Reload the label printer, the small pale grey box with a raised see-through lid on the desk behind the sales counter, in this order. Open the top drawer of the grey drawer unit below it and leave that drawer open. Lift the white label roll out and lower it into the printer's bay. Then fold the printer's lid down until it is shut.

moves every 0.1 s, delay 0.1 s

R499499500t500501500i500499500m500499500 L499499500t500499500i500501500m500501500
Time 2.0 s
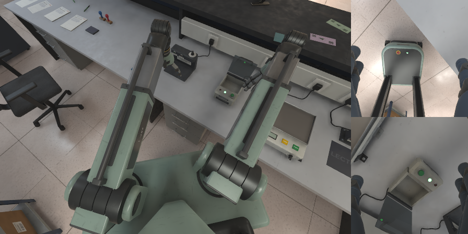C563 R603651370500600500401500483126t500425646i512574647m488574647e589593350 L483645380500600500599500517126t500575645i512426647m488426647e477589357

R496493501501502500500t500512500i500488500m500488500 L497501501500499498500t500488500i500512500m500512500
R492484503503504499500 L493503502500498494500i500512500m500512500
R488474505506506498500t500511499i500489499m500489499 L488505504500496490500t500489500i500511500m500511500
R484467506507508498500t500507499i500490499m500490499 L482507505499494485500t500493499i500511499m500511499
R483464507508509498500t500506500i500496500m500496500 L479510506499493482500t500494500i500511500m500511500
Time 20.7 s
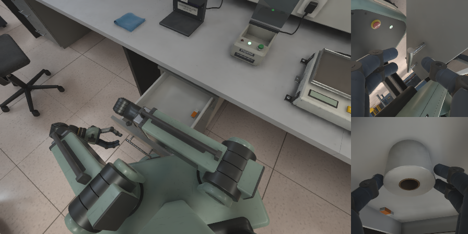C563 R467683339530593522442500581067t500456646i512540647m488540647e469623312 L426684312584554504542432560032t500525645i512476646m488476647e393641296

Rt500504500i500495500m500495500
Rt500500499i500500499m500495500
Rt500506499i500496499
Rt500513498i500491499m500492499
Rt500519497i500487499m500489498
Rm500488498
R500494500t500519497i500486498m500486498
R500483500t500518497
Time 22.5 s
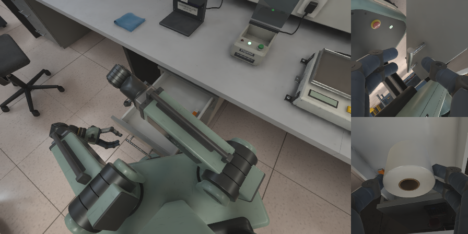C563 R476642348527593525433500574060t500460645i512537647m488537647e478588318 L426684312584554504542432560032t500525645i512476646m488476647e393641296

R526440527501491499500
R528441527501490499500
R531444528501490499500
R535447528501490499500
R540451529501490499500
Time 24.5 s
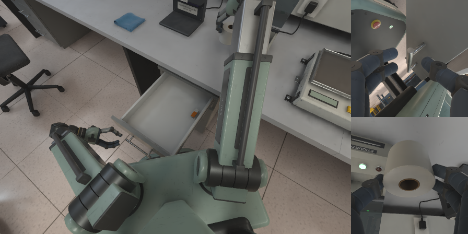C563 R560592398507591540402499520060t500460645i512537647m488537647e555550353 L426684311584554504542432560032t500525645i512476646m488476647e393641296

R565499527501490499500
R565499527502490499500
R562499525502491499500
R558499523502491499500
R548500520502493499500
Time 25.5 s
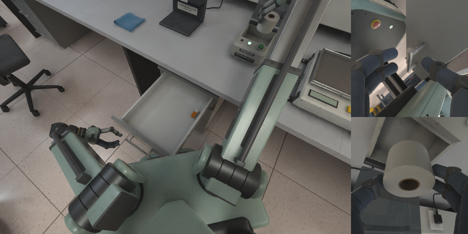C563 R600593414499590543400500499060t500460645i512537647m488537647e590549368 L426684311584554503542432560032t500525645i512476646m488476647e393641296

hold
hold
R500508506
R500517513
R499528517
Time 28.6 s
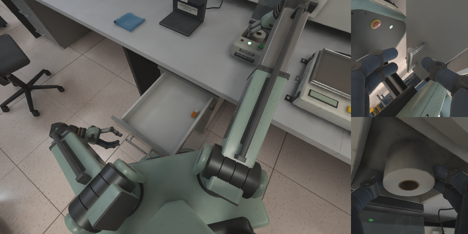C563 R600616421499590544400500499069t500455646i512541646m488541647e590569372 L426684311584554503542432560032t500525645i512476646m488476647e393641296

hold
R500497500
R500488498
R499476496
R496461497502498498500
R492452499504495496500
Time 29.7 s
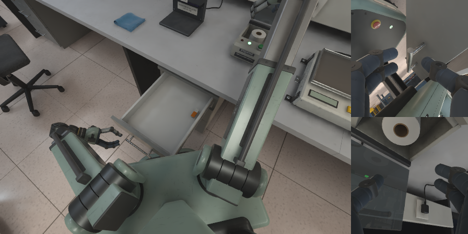C563 R594589423503583556402514485070t500455646i512543646m488543647e584551369 L426684311584554503542432560032t500525645i512476646m488476647e393641296

R487457522514487486500
R497467528515488485500
R507479533514488485500
R516497536513490485500
R520512533511492487500
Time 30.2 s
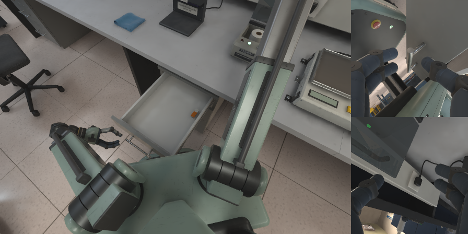C563 R592574437507567574413541472070t500455646i512543646m488543647e579545371 L426684312584554504542432560032t500525645i512476646m488476647e393641296

R516522523507495491500
R509524512504497496500
R503517504
hold
hold
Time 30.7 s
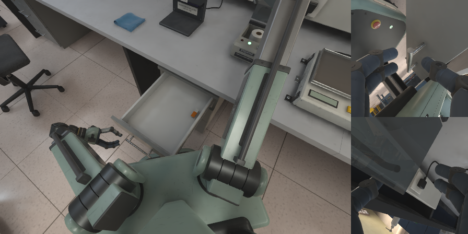C563 R596581443508561579418549471070t500455646i512543646m488543647e582554374 L426684311584554504542432560032t500525645i512476646m488476647e393641296

hold
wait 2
R493498492498502503500
R485497483497505506500
R477497473495508509500
R472499467494510512500
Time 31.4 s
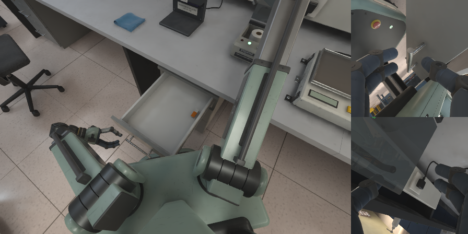C563 R593581439508563577415545473071t500455646i512543646m488543647e579553370 L426684311584554503542432560032t500525645i512476646m488476647e393641296

R471502465493511513500t500501500
R471507466493512514500
R472512468492512514500
R475517471492513514500t500501500
R477522475492513514500
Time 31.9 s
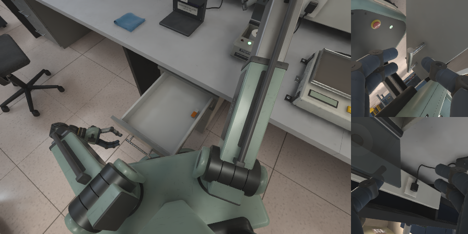C563 R581584425508572569404525484070t500455646i512543646m488543647e569553361 L426684312584554503542432560032t500525645i512476646m488476647e393641296

R480526479492514513500
R484529483492514512500
R487530487492514511500
R490530491493512510500
R493528495494511509500
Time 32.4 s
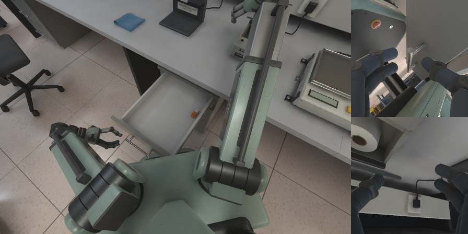C563 R574595417507580560400508501070t500456646i512543646m488543647e564558359 L426684312584554504542432560032t500525645i512476646m488476647e393641296

R496525498495508507500
R497523499496506505500
R498519500497505503500
R499515500498504502500
R500512500
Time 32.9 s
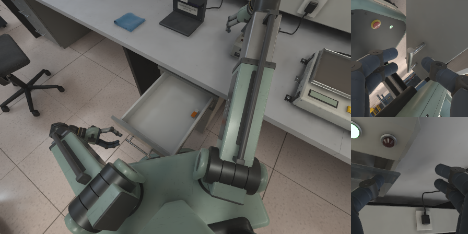C563 R572605415506584554401499513070t500456645i512543646m488543647e563564361 L426684311584554504542432560032t500525645i512476646m488476647e393641296

R500510500
hold
hold
R500498499
R500488498 L500499500500499500500
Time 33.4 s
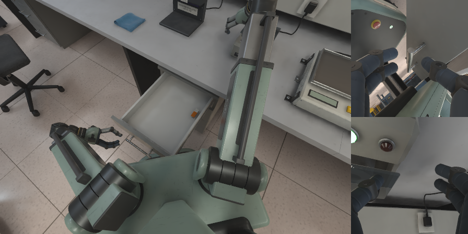C563 R572606416508584553401500515071t500455645i512543646m488543647e562565361 L426684312584554504542432560032t500525645i512476646m488476647e393641296

R499473491
R497462482
R493462469
R490468460500500501500
R489475455
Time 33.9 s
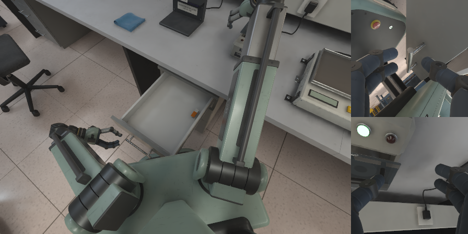C563 R570595408506585553401498515070t500456645i512543646m488543647e561555353 L426683311584554504541432560032t500525645i512476646m488476647e393641295

R490479457
R492484465
R494489475
R497494486
hold
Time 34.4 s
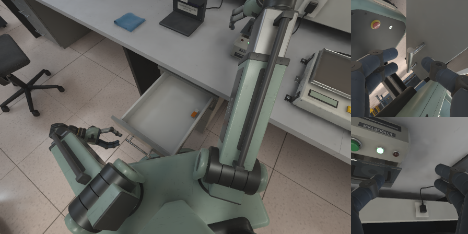C563 R567588393506585553401497515070t500456645i512543646m488543647e558551342 L426684311584554504541432560032t500525645i512476646m488476647e393641295

hold
R500499500
hold
hold
hold
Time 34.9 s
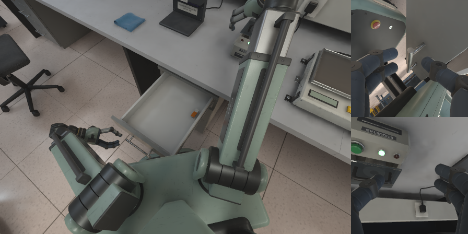C563 R567587392506585553401497515070t500456645i512543646m488543647e558550340 L426684311584554504541432560032t500525645i512476646m488476647e393641295

hold
hold
hold
hold
hold
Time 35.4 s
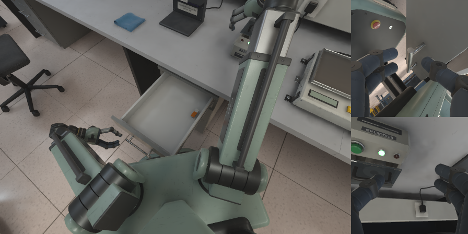C563 R567587392506585553401497515070t500456645i512543646m488543647e558550340 L426684311584554504541432560032t500525645i512476646m488476647e393641295

done
